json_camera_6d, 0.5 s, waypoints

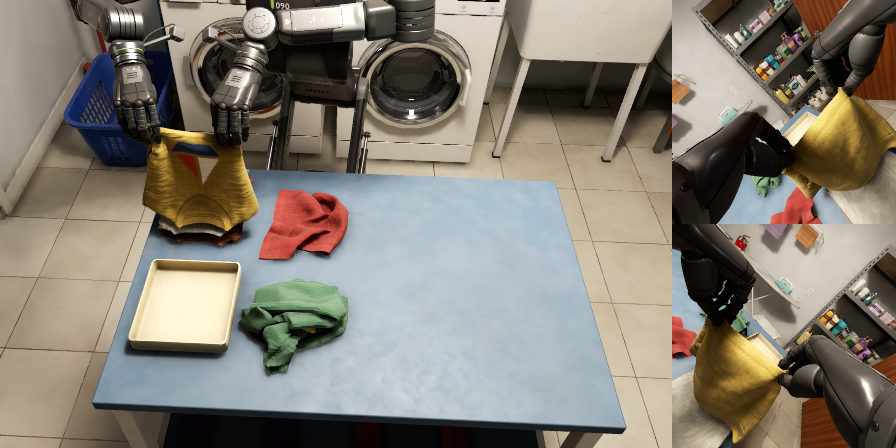R -364 -177 1241, 8 86 51, 26 47 -84, 0, tips 12 47 123, 23 58 127, 2 53 129, -12 47 122, -27 49 109. L -220 -172 1239, -12 85 51, 32 -45 83, 0, tips 19 -39 125, 22 -55 127, 5 -52 125, -13 -47 121, -28 -49 109. Base. Camera 1034, 2 -69 -73
{"right": {"position": [-0.364, -0.177, 1.241], "rotation": [0.962, -0.197, 0.191, 0.264, 0.473, -0.841], "gripper": 0.000, "thumb": [0.012, 0.047, 0.123], "index": [0.023, 0.058, 0.127], "middle": [0.002, 0.053, 0.129], "ring": [-0.012, 0.047, 0.122], "little": [-0.027, 0.049, 0.109]}, "left": {"position": [-0.220, -0.172, 1.239], "rotation": [-0.939, -0.266, 0.219, 0.322, -0.449, 0.834], "gripper": 0.000, "thumb": [0.019, -0.039, 0.125], "index": [0.022, -0.055, 0.127], "middle": [0.005, -0.052, 0.125], "ring": [-0.013, -0.047, 0.121], "little": [-0.028, -0.049, 0.109]}, "base": [0.000, 0.000, 0.000]}

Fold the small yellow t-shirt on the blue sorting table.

{"right": {"position": [-0.346, -0.231, 1.221], "rotation": [0.961, -0.217, 0.168, 0.263, 0.553, -0.791], "gripper": 0.000, "thumb": [0.022, 0.088, 0.096], "index": [0.019, 0.029, 0.112], "middle": [0.005, 0.034, 0.118], "ring": [-0.012, 0.047, 0.122], "little": [-0.027, 0.049, 0.109]}, "left": {"position": [-0.203, -0.225, 1.220], "rotation": [-0.938, -0.287, 0.193, 0.323, -0.532, 0.782], "gripper": 0.000, "thumb": [0.022, -0.085, 0.095], "index": [0.018, -0.022, 0.109], "middle": [0.005, -0.041, 0.118], "ring": [-0.013, -0.046, 0.121], "little": [-0.028, -0.049, 0.109]}, "base": [0.000, 0.000, 0.000]}
